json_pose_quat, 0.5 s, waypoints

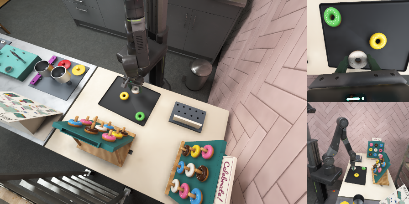R 306 184 70, 8 10 -99, 28 -96 -8, 57. Base. Camera 597 552 888, -32 -26 -91, -60 80 -1
{"arm": {"position": [0.306, 0.184, 0.070], "rotation": [0.045, -0.988, -0.141, -0.048], "gripper": 0.057}, "base": [0.000, 0.000, 0.000]}

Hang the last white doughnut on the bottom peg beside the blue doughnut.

{"arm": {"position": [0.429, 0.144, 0.098], "rotation": [0.124, -0.925, -0.141, -0.331], "gripper": 0.053}}
